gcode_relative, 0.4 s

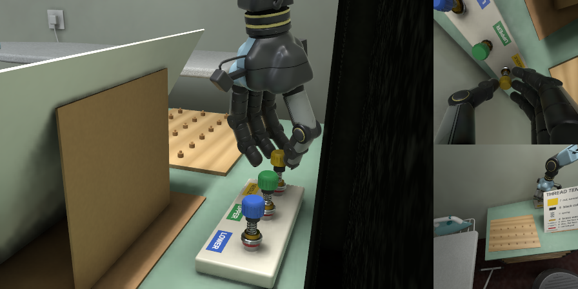R 801 37 858, 13 15 -98, -76 65 0, 24, tips 0 -25 176, 30 20 178, 0 22 178, -30 21 178. Camera 843 -566 1077, -21 92 -34, 97 23 2

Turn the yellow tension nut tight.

G91 G1 X-0.1 Y0.7 Z0.1 A0.0 B0.0 C-16.5 S8.5
M100 (thumb) 0.0 2.4 -1.5
M100 (index) 0.0 -1.3 -1.1
M100 (middle) 0.0 -0.2 -1.0
M100 (ring) 0.0 0.0 -0.9
